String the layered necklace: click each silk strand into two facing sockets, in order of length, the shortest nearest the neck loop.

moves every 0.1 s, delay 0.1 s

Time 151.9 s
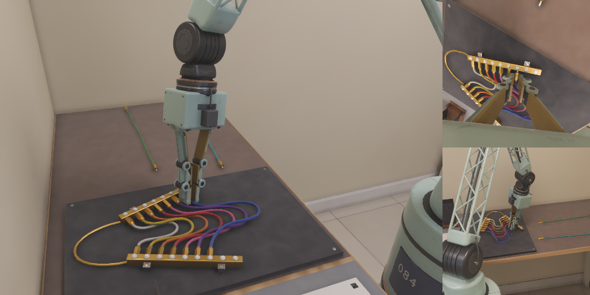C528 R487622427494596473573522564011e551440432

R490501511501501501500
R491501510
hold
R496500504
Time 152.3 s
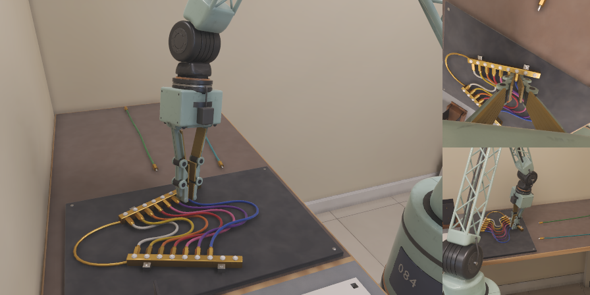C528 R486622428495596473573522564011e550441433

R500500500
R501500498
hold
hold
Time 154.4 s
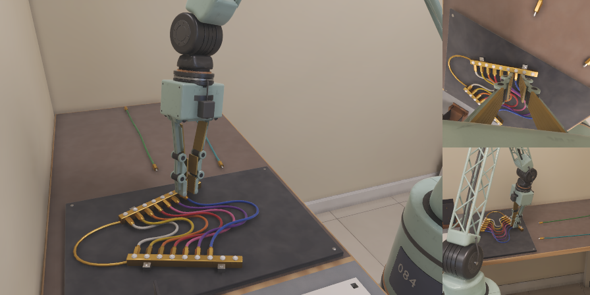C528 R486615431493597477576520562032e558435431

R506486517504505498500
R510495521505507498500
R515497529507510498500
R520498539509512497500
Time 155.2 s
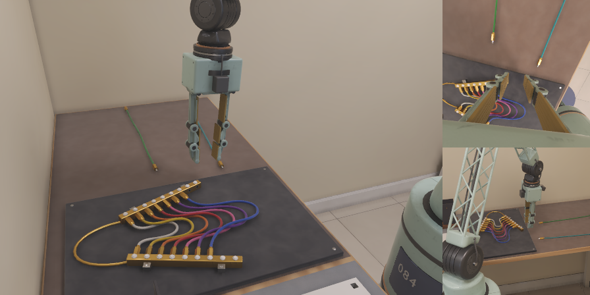C528 R499609459495600495591507540046e570430436

R518499537509511497500
R512500525507507497500
R507500513505504498500
R502501505
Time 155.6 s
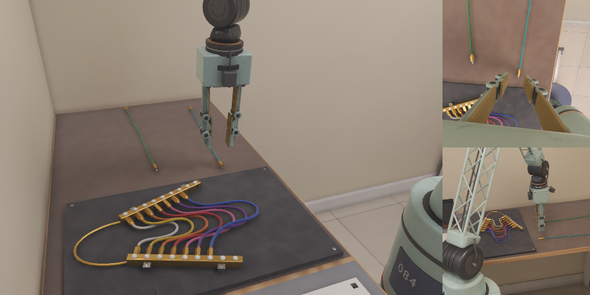C528 R505608472497600504596502528046e572429438

hold
hold
hold
R500506500502500500479
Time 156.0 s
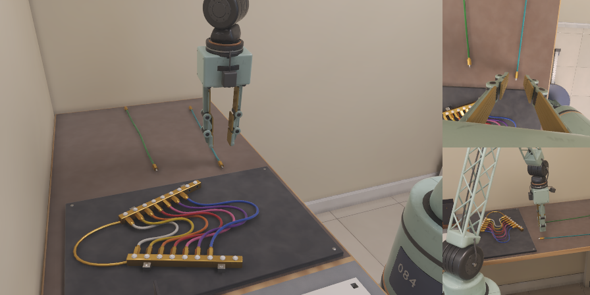C528 R505608473498600506596500527046e571429438

R501514501504500500500
R501525503506499501500
R501531504507499501500
R500530503505499501500
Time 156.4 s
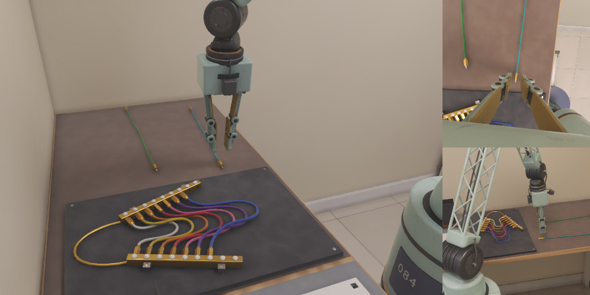C528 R505615474497599512596499527025e565433438

R500524502503499501500
R500516502
R500512502501500501500
R500507502
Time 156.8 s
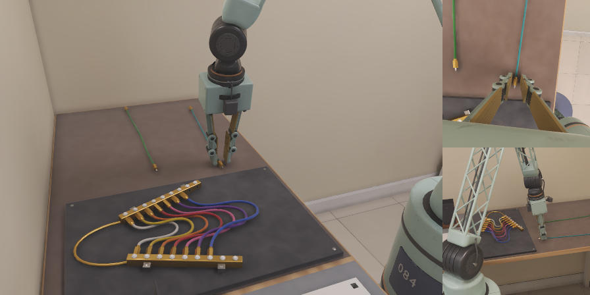C528 R505625475496599515596499528025e559437440

hold
hold
R500502500500500499490
R500502500500500499490
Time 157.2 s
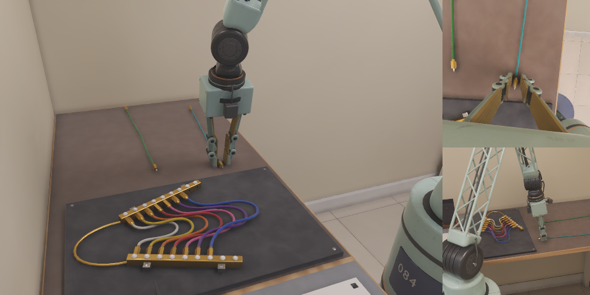C528 R505625475496599515596500528025e559437441

R500502500500500500490
R501502501501500500479
R501501501
hold
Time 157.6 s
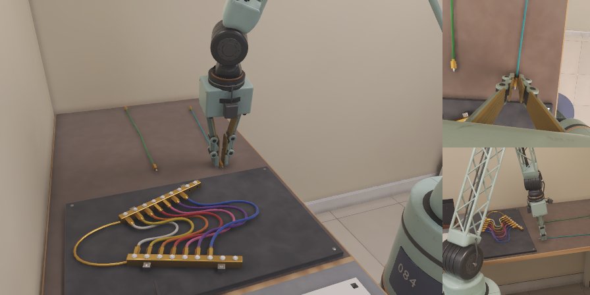C528 R505626475496599516596500528012e559437440

R500500500
R500493499
R500485497500501500500
R500482491500502501500
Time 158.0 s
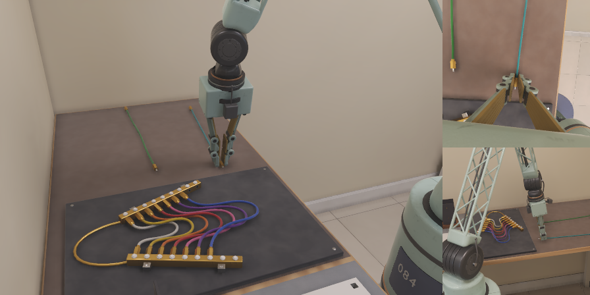C528 R505624475496599516596499528011e561435439

R500484483500502502500
R500489469500503502500
R500490456499504503500
R500492447499505503500
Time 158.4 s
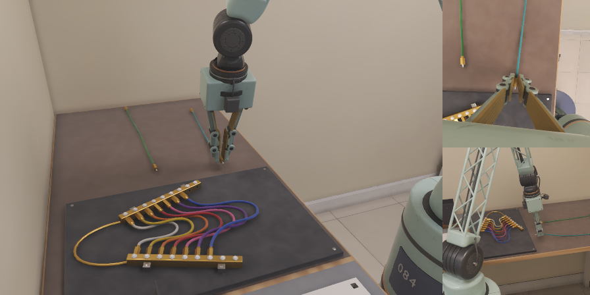C528 R506618465494598517597502524011e566431430

R501492443499506503500
R501493441498506504500
R501493440497506504500
R501493440497506505500
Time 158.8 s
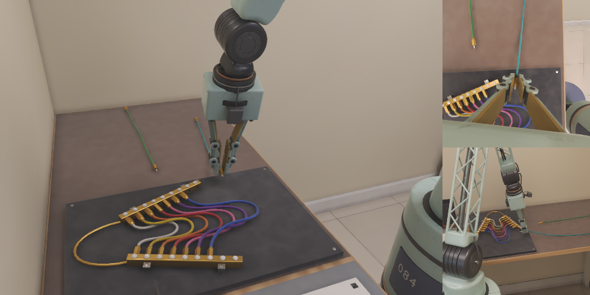C528 R506614442489598519598508516011e570427416

R502494440497507504500
R502495440497506504500
R503496440497505503500
R503498439497504502500
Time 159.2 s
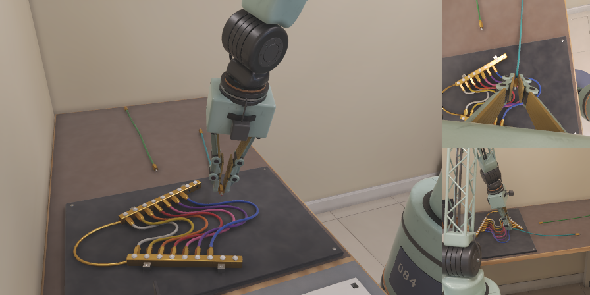C528 R507611418485597519599514507011e575424402

R503499441497503502500
R503503447497503502500
R503508455497503502500
R502518470
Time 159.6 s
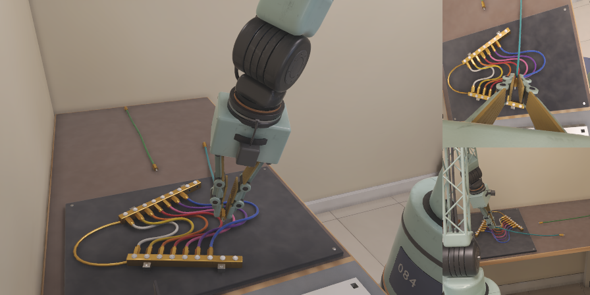C528 R508611396482596520598518501011e576424390

R501524483497501500500
R500522494
R501513498
R501505500
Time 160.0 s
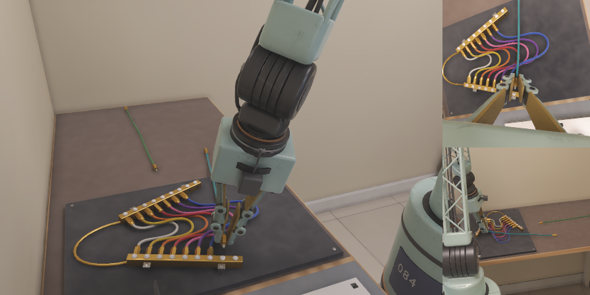C528 R509618389482597518598519500011e569428386

R501502500
R500501500
hold
hold
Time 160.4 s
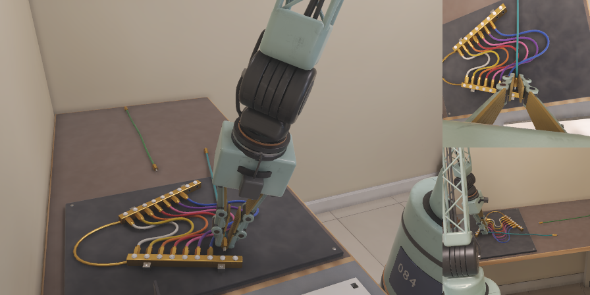C528 R509619389482597517598519500011e568429386

hold
hold
R499502499499499500500
R498504497
R498506496
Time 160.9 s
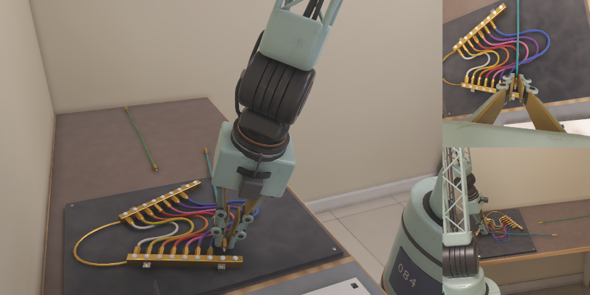C528 R509620389482597517598519500011e567429386

R498505496
R499503496
R500501495499500500500
R500500493
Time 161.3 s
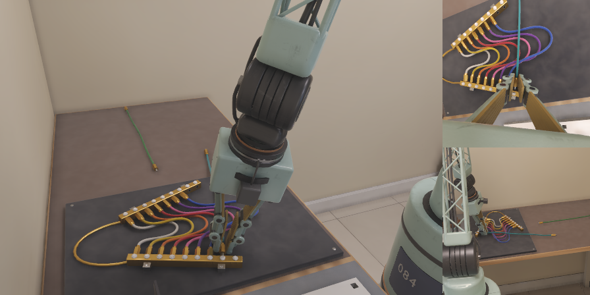C528 R508622387482597516598519500011e566430385

R500500491
R500500489
R500500488
R500500491
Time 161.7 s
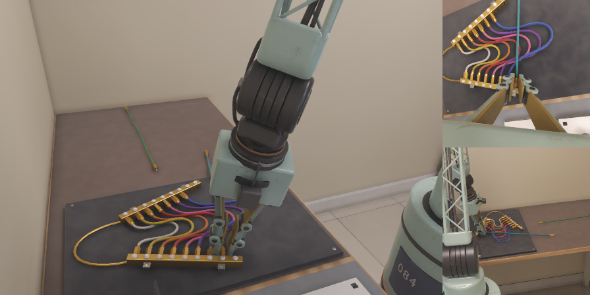C528 R508621384482597517598519500011e566430382

R500500493
R500500498
R500500502
R500500502
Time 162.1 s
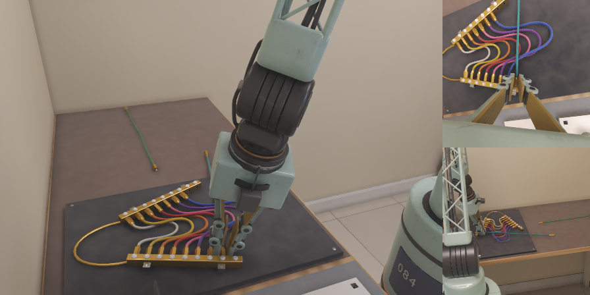C528 R508622384482597517598519500011e566430383

hold
hold
R500500497
R500500495
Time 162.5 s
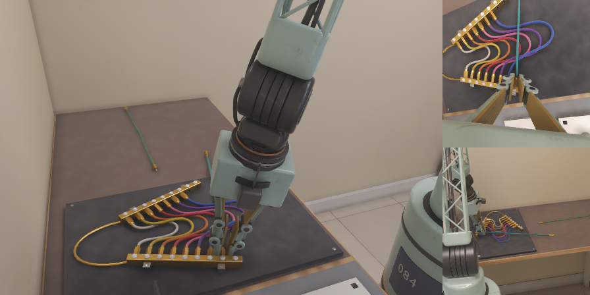C528 R508622384482597516598519500011e566430383

R500500496
R500500499499500501510
R500500500498500500505
hold
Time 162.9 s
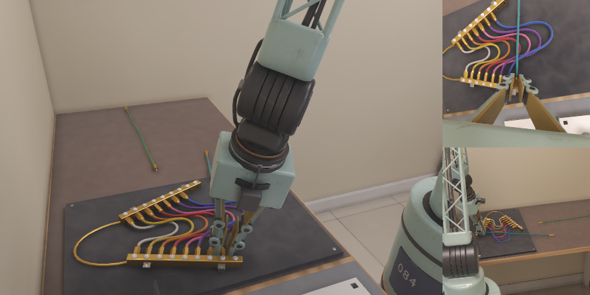C528 R508622384481597517598519500013e566430383

R499500500499500500500
R500499500
R501492498
R503484498499499500529
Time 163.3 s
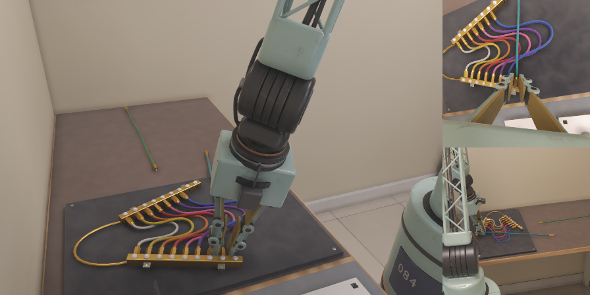C528 R508621384481597516598519500016e568429383

R505473501499499499500
R504469510499499498500
R501475525498498497500
R496487542497498497500
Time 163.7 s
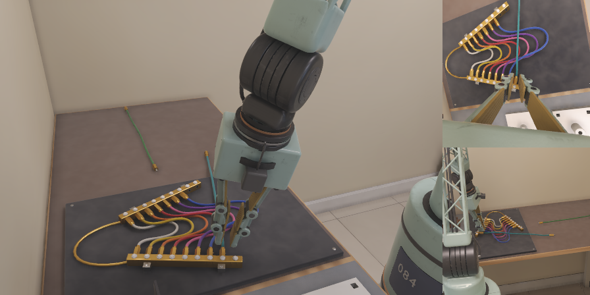C528 R510610386482597514598518501017e579423390

R493497552496498497500
R493500555497498497500
R493500556498498497500
R493500557499498497500
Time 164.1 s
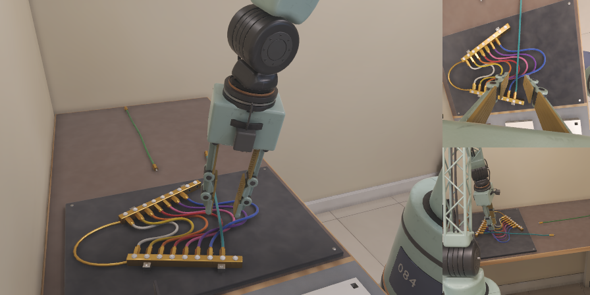C528 R507609406486599508599513504045e577423404

R493500558499498497500
R493500560499498497500
R493500561499498497500
R493501561499498497500
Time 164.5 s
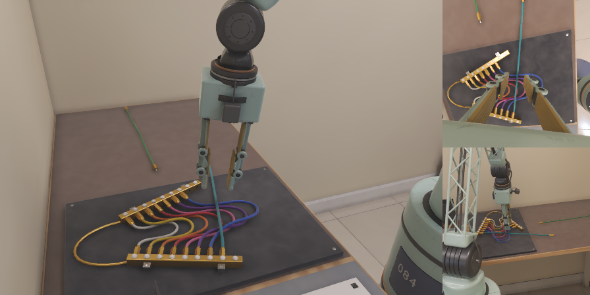C528 R503608430490600502599509507045e574425419

R492502561499498497500
R492501561499498497500
R493500561499498497500
R493501561500498497500
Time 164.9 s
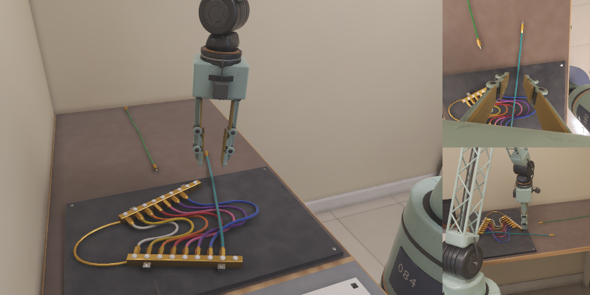C528 R499608454495600497599506510045e569430434

R493501561500497497500
R492502560499497497500
R494501557499498497500
R494501551500499498500
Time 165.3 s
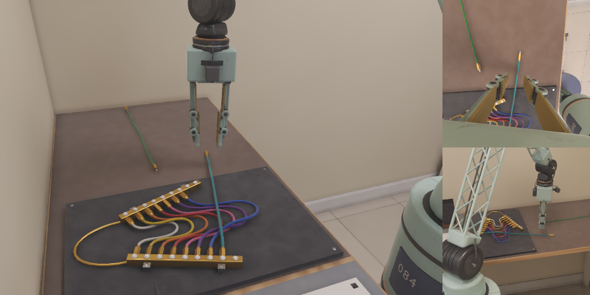C528 R496608478499600492599502514045e564436449

R496501536501499498500
R498501522501499499500
R499501510
hold
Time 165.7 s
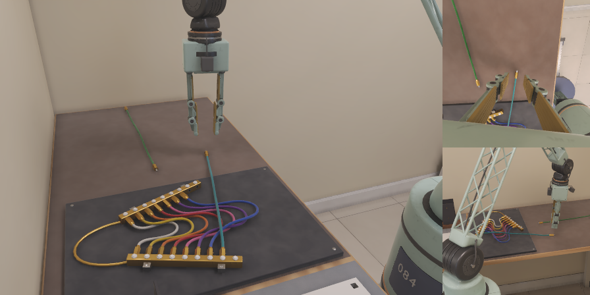C528 R494608491501600490599500515045e562439455

hold
hold
R501506497500500500480
R501514494498500500500
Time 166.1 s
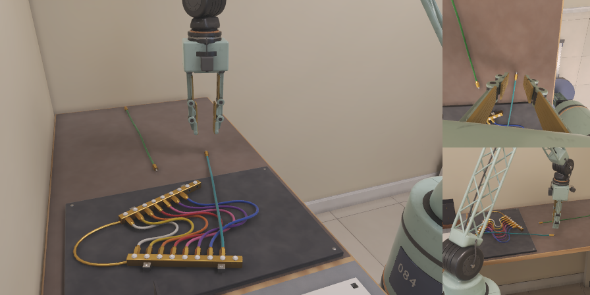C528 R494609491501600492599500515045e562439455

R501524489497500499500
R502531486496500499500
R502530487496500499500
R502523492497500500500
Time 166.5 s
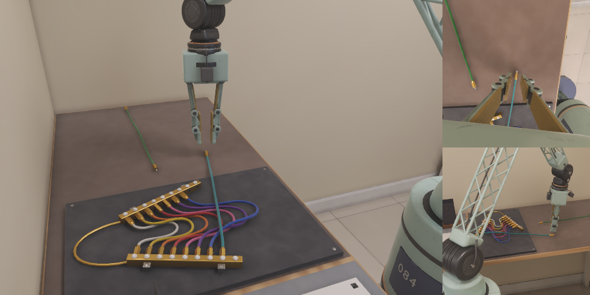C528 R495619487503599487599499515025e556445458

R501516495
R501513497
R500508499
hold
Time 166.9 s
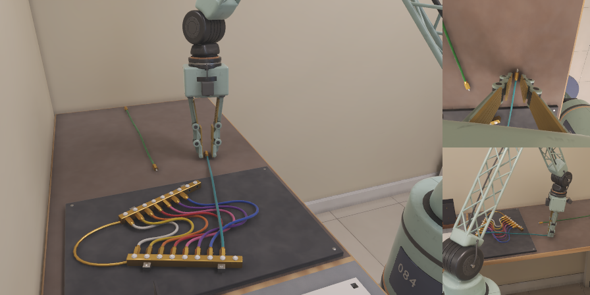C528 R495625485503599485599500515025e553447460

hold
R500502500500500500490
R500502500500500500490
R500502500500500500490
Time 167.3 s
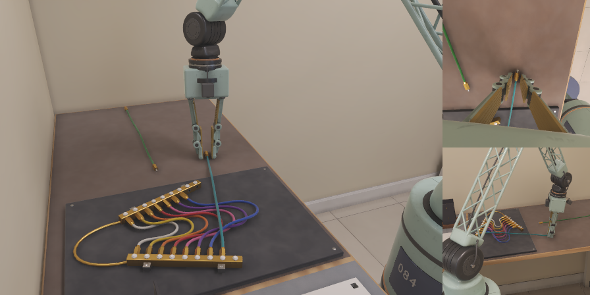C528 R495625485502599486599500515023e553447460

R500502500500500500490
R500501500500500500485
hold
hold
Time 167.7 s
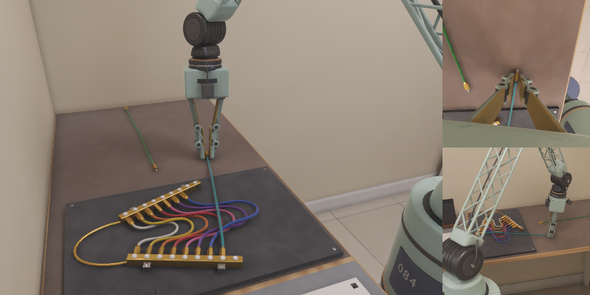C528 R495626485502599486599500515012e553447460

hold
R501497499499499500500
R502490499499496500500
R504483497500494501500
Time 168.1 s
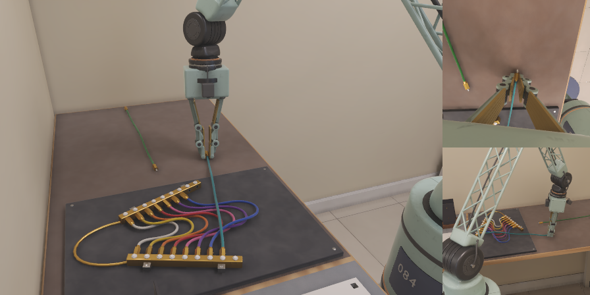C528 R496624485502599485598500518011e554446460

R507479495500493501500
R510481492500491501500
R512485491500489501500
R518485487500485501500
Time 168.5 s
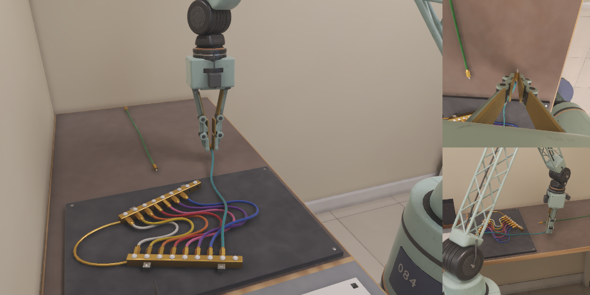C528 R499617482502599486595502530011e560441455

R527479481499481501500
R535473475499479502500
R539471472499478502500
R540470471499476501500
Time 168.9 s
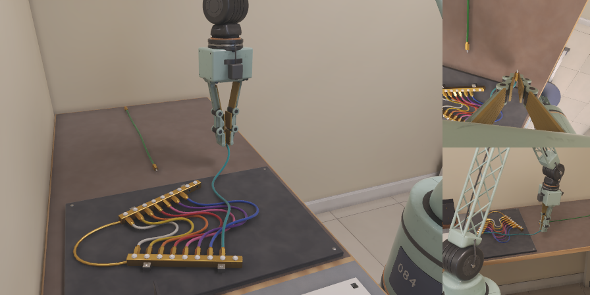C528 R512607473501599487583506555011e574430446

R540470472499476501500
R539470470499475501500
R537471468498473501500
R530476468498472501500
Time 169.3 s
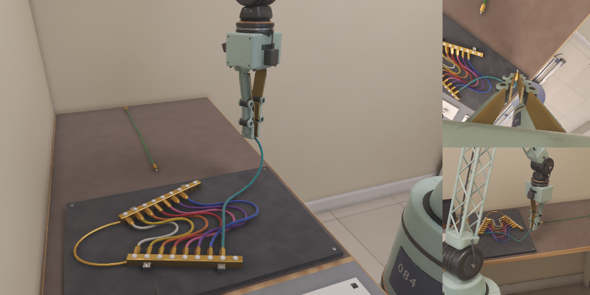C528 R528595461501599488558509581011e593420433

R520483471498472501500
R507492473498481501500
R496500474497495500500
R482508474496507500500
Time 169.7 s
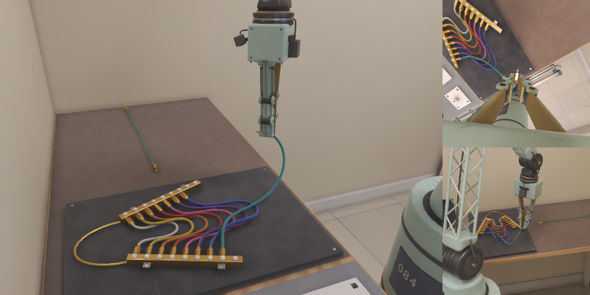C528 R533590450502599488535510593011e600417426

R468517474495512500500
R458524475495513500500
R453528477495513501500
R452529479495513503500
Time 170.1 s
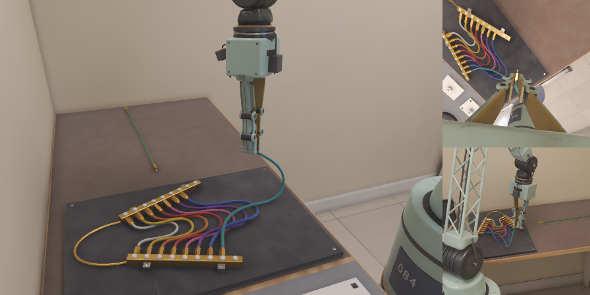C528 R519599439502599483550513586011e584422427

R452529481496512503500
R455528483496512503500
R459526483496513503500
R466525488496513503500
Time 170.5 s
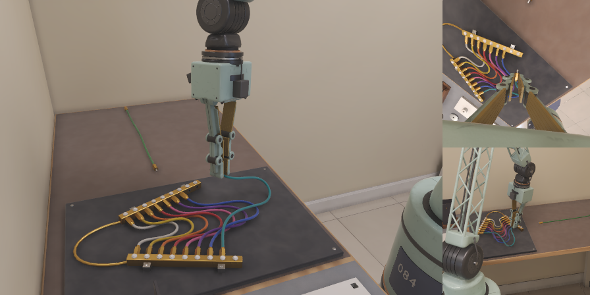C528 R501610432498598479563517576011e566430429

R476524492496512502500
R484521497497510502500
R492515500497508502500
R497508501
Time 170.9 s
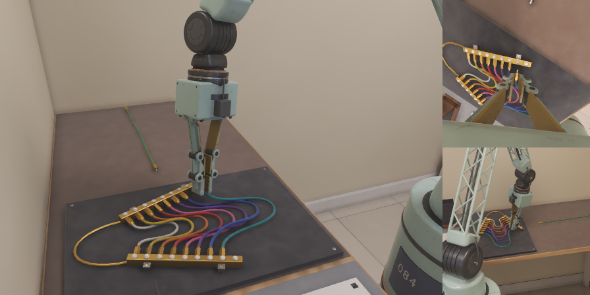C528 R494618429494597475572521566011e558436432

R499503501
R499500500500501500500
hold
hold
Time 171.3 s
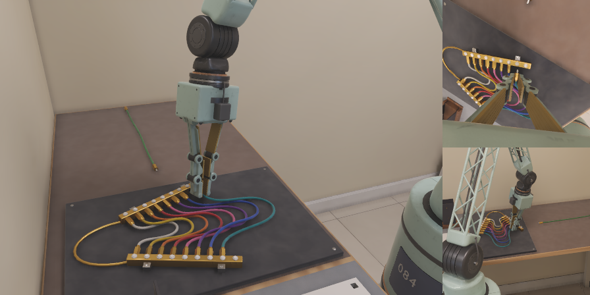C528 R494619430493596475574522564011e557436433

R498504499
R496506499499500499500
R495507500
R496505502
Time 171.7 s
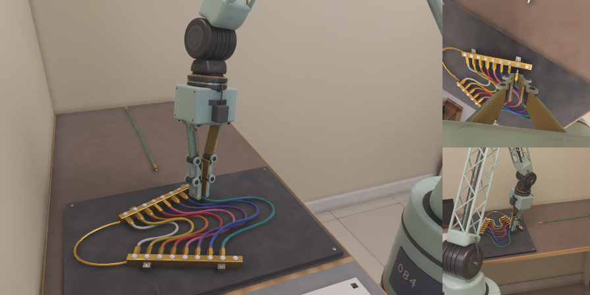C528 R493621430494596474574522564011e555438433

R497503503
R497501504
R495500506
R494500507
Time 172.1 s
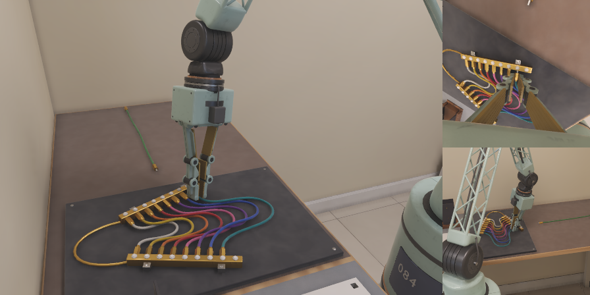C528 R491622431495596473574522564011e553439434

R492500509
R491500510501500502500
R492500509
hold
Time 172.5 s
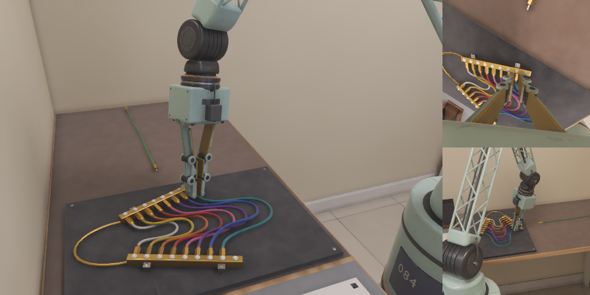C528 R490622432496596472573522564011e552440436

R497500502
R500500499
R501500498
hold
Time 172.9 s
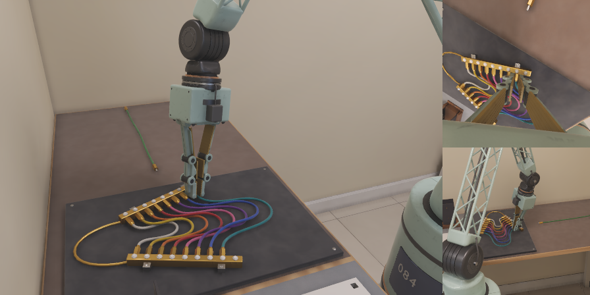C528 R490622432493596474573523564011e553439435

hold
R500499500500500499510
R500500500500500500505
hold
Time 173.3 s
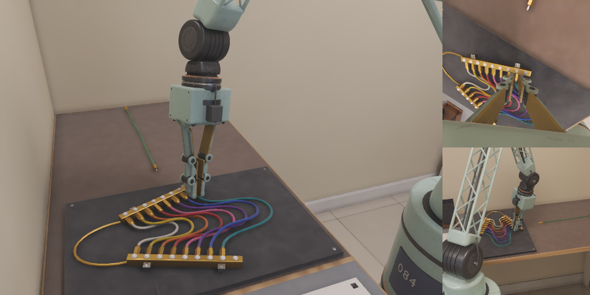C528 R490622432494596474573522564016e553439435

hold
R500496500
R501490502500501500500
R500481506502502500530
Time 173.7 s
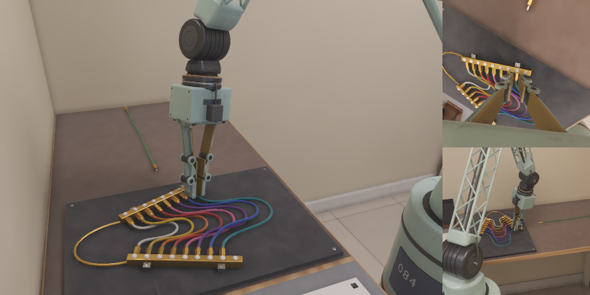C528 R490620432494596474574522564016e555438434

R498472512503503499500
R495472515503503498500
R493480515503503498500
R487491516504505498500
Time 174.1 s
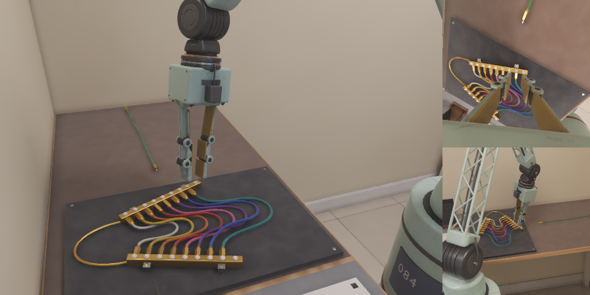C528 R489610438494597478577518561045e561434433

R480496522507507498500
R472498529509509498500
R466499535510509498500
R463500538510510498500
